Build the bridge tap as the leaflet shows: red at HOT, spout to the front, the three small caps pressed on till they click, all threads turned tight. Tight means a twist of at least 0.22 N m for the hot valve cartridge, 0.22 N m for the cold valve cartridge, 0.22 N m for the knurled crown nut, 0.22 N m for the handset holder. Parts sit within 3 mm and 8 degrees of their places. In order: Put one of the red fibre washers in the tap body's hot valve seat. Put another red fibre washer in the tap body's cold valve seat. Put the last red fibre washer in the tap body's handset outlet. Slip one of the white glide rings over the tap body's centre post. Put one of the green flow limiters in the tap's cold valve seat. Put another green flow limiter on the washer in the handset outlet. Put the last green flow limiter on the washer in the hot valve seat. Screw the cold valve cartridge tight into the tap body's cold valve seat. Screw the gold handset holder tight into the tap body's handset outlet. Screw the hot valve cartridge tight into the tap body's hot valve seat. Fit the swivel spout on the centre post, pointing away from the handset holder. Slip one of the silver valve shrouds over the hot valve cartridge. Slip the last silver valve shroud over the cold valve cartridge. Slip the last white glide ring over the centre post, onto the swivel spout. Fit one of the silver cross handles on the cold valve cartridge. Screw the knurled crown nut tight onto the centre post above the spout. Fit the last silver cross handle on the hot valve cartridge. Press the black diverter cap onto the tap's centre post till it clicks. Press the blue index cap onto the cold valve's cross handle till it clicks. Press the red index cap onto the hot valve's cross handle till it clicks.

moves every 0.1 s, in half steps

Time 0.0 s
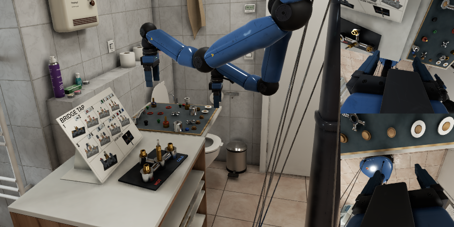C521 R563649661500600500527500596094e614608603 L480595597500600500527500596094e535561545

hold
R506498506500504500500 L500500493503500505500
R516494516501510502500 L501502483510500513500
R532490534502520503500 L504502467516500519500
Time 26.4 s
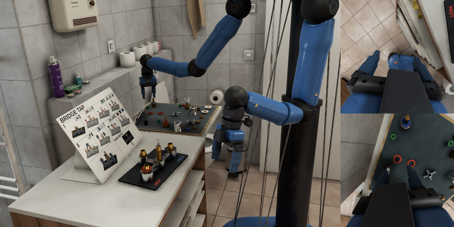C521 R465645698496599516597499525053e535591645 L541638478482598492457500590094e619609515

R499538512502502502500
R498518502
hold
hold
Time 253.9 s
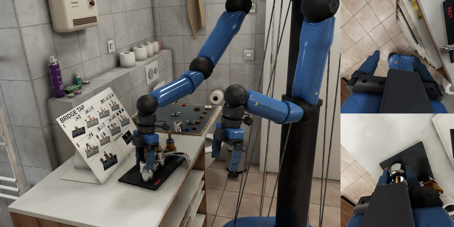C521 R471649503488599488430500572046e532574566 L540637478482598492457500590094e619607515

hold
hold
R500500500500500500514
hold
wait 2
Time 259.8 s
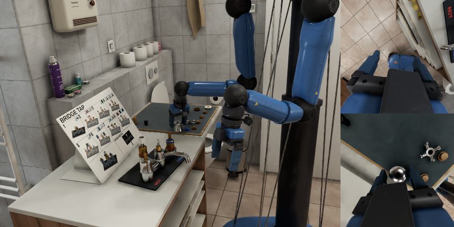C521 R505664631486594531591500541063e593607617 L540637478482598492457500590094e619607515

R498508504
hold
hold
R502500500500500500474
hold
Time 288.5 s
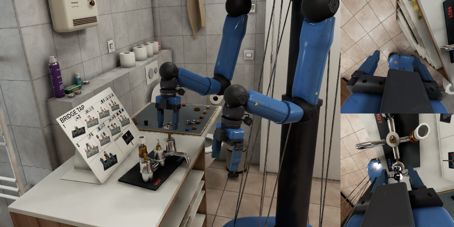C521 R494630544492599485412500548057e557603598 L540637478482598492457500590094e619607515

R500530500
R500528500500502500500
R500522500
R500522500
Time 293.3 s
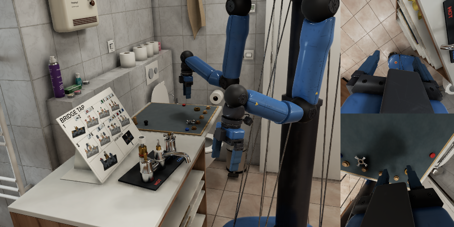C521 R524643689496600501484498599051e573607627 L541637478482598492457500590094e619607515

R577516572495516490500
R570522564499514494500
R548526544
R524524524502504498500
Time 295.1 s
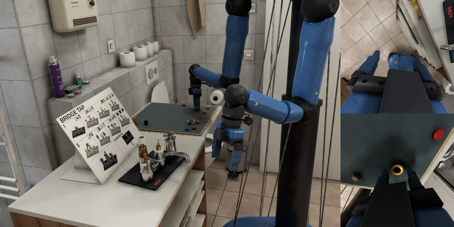C521 R537667701500600500492500600051e574606630 L541637478482598492457500590094e619607515

R500522500
R500510500
hold
hold
R502498500500500500473
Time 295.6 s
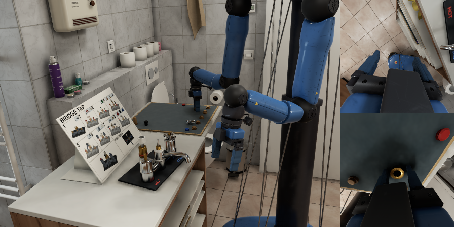C521 R537670701500600500492500600051e574606631 L541637478482598492457500590094e619607515

hold
R500500500
hold
hold
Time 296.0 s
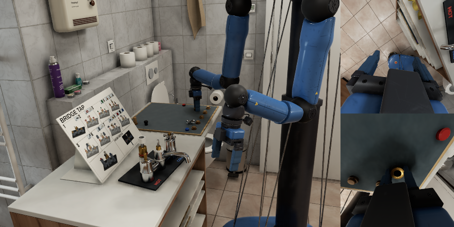C521 R537670701500600500492500600035e574606631 L541637478482598492457500590094e619607515

hold
hold
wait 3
R500484500
R496468496500498500500
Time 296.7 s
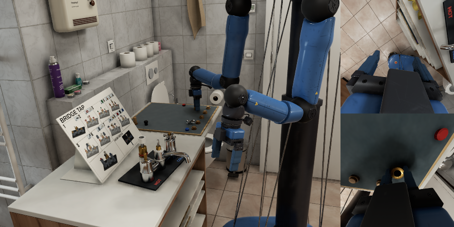C521 R537668701500600500492500600035e574607630 L541637478482598492457500590094e619607515

R478454480500488500500
R458448461498476500500
R441458445498466500500
R428470432500458500500
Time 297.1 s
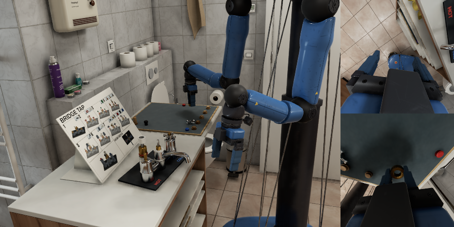C521 R527658692500600500472500596035e574607628 L541637478482598491457500590094e619607515

R425476426500454500500
R427478424498454500500
R429478422498452502500
R433478420498452502500
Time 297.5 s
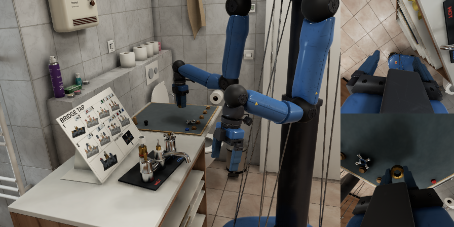C521 R511653675500600500440500580035e572607625 L540637478482598491457500590094e619607515

R436478415498452500500
R440478413500450500500
R444476411500448502500
R448476406498448502500
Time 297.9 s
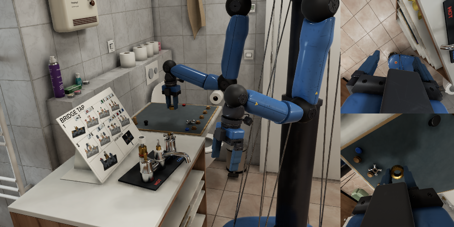C521 R498649655500600501414500552035e570607623 L541637478482598491457500590094e619607515

R452476406498448502500
R456474405500448504500
R459476403503448510500
R461476401503448514500
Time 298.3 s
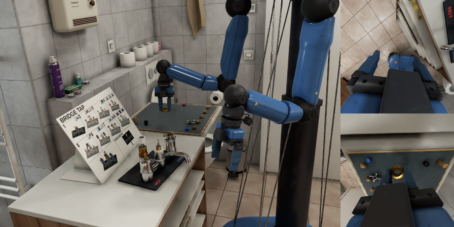C521 R489643634495600502401495515035e567607620 L540637478482598491457500590094e619607515

R467476398501448512500
R471476396501448508500
R475476396501448506500
R479476395501448508500
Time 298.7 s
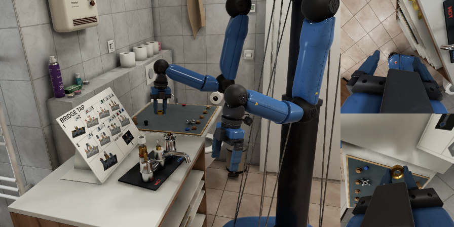C521 R483638612488599500404489475035e565606616 L541637478482598491457500590094e619607515

R483476395501448508500
R487474393501448506500
R493474392501450506500
R495476392501450508500
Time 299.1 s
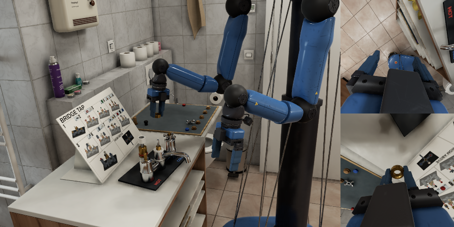C521 R480633588484599496421485441035e561605611 L541637478482598491457500590094e619607515

R499478392501450506500
R501476394502450504500
R503476393502450502500
R503476393502452502500
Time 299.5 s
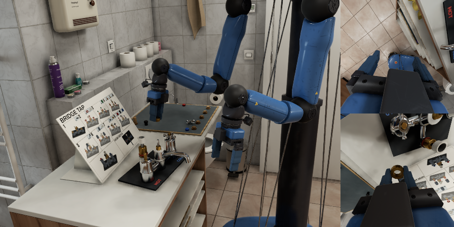C521 R481628564484598492449485415035e556603604 L541637478482598491457500590094e619607515

R505476393502452502500
R505476395502452502500
R505476395502452504500
R505480395504452502500
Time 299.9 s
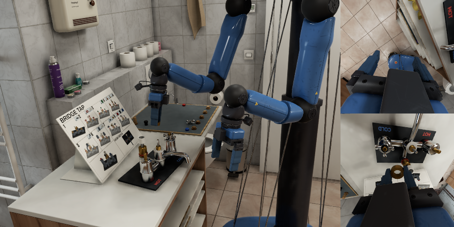C521 R482623541485598489484487402035e549599593 L541637478482598491457500590094e619607515

R508486405509454493500
R509494421515460485500
R507506447517474482500
R506516471513486487500
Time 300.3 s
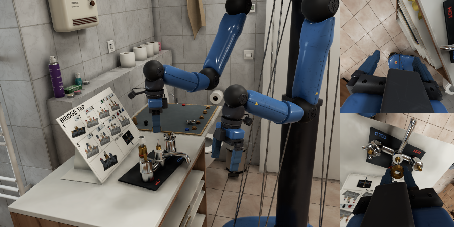C521 R483624526498600498508498400035e541590580 L540637478482598492457500590094e619607515

R503512490507494493500
R502502500502498498500
hold
hold
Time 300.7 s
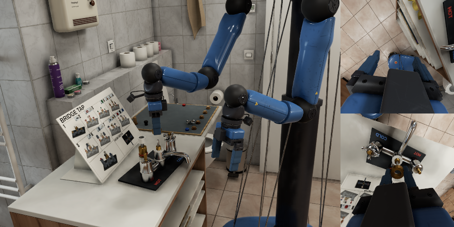C521 R484625525500600500510500401035e540588578 L541637478482598491457500590094e619607515

hold
hold
hold
R500514500
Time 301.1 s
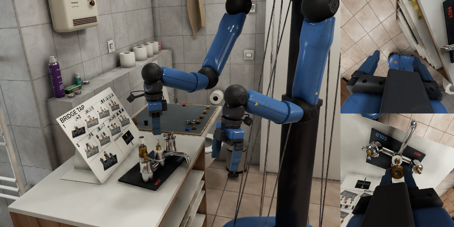C521 R484625525500600500510500401035e540588578 L540637478482598492457500590094e619607515

R500530500
R500544500
R500552500
R502546500
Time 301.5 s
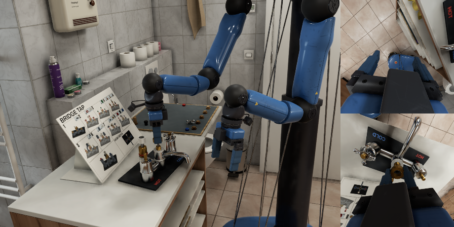C521 R484635525500600500510500400035e541589579 L541637478482598492457500590094e619607515

R502534500
R500520500
R500510500
R500504500
